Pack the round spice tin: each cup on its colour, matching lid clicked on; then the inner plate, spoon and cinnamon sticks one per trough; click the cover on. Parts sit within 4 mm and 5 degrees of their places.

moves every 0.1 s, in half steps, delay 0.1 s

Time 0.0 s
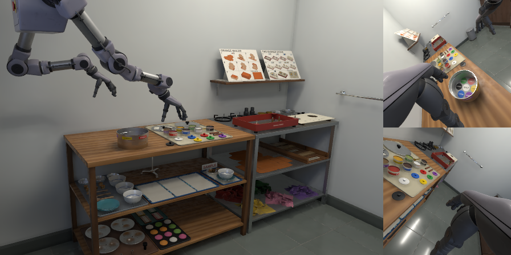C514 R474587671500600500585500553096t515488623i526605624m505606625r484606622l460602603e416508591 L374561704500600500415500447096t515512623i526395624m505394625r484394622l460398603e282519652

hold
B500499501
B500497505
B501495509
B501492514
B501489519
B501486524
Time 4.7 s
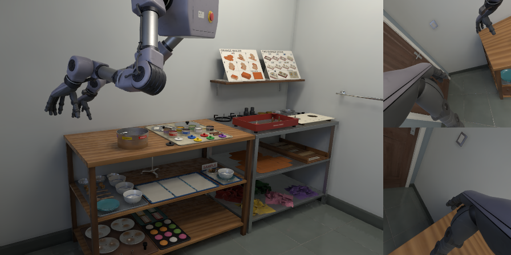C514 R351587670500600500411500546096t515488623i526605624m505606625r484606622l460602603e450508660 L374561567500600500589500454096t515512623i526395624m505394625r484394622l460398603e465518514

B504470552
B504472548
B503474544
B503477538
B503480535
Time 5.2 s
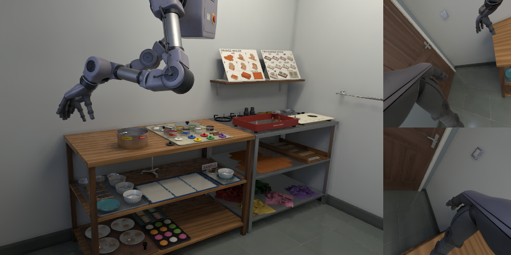C514 R345587657500600500404500528096t515488623i526605624m505606625r484606622l460602603e444508667 L387561561500600500596500472096t515512623i526395624m505394625r484394622l460398603e487518526

B502482531
B502485526
B501488521
B501490517
B501492512
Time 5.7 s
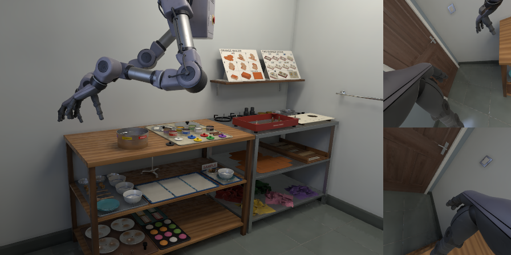C514 R343587650500600500401500517096t515488623i526605624m505606625r484606622l460602603e440508670 L395561558500600500599500483096t515512623i526395624m505394625r484394622l460398603e498518535

B501495507
hold
hold
hold
hold
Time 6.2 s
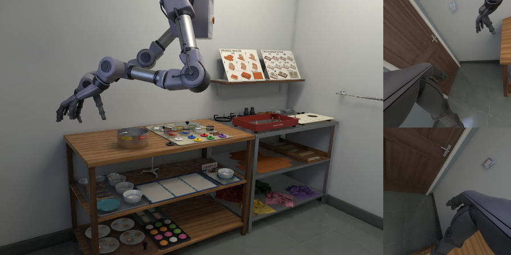C514 R343587648500600500401500515096t515488623i526605624m505606625r484606622l460602603e439508671 L397561558500600500599500485096t515512623i526395624m505394625r484394622l460398603e501519538

Rm500499500
Rm500485500r501492501l500499501
Rm500453485r503462496l504480506
Rm500446465r505438470l511449497
Ri500499500m500460454r504449450l512440470
Rm500484466r501476456l507462452
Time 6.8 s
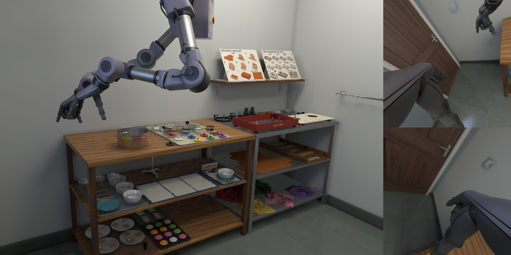C514 R343587648500600500401500515076t515488623i526605624m505552599r489551604l469562606e439508671 L397561558500600500599500485096t515512623i526395624m505394625r484394622l460398603e501519538

Rl502488465
Ri500501500m500499495r500499493l500500486
Rr500500495l500500495
Rm500500499l500501496
R499500502500502500500l500501498
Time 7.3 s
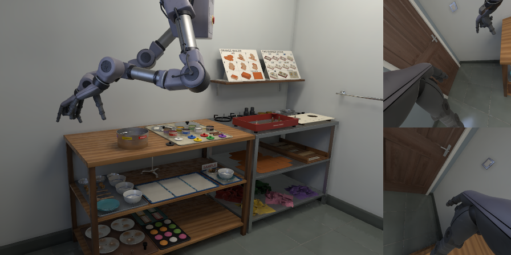C514 R343587648500600500401500515072t515488623i526605624m505544575r489539568l473537561e439508671 L397561558500600500599500485096t515512623i526395624m505394625r484394622l460398603e501519538

R500502504499504502500
R500504509496508502500
R501506514495510504500
R499508518494512506500
R500510521493516508500
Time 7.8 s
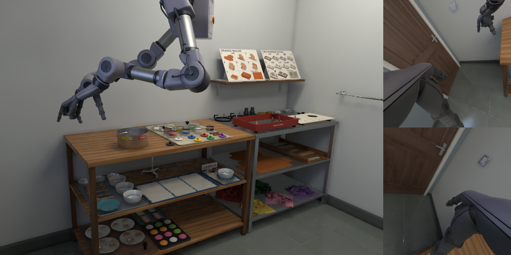C514 R343588650498600497402498521072t515488623i526605625m505544574r489540567l473538560e440509671 L397561558500600500599500485096t515512623i526395624m505394625r484394622l460398603e501519538

R499508527493520508500
R501510531492522509500
R502512533489522512500
R503512536488524514500
R502510540488528514500
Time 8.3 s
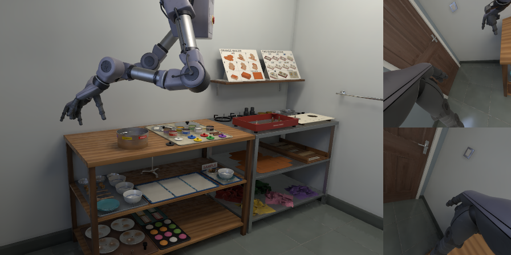C514 R342590658487599490409492540072t515488623i526605625m505544574r489540567l473538560e444513674 L397561558500600500599500485096t515512623i526395624m505394625r484394622l460398603e501519538

R503510543487528515500
R506510547485530519500
R509510549484530521500
R511508550481530521500
R511506553480530523500
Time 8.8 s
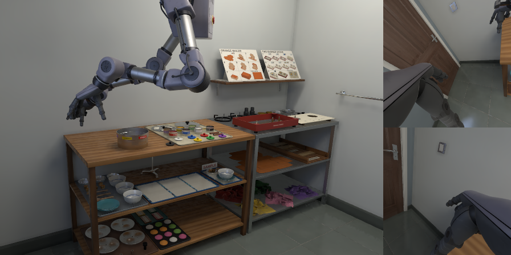C514 R343593670467593482425486565072t515488623i526605625m505544574r489540567l473538560e451518678 L397561558500600500599500485096t515512623i526395624m505394625r484394622l460398603e501518538

R514504556479530525500
R518502557475530527500
R521500556474528529500
R524498555473526531500
R526494556471524532500
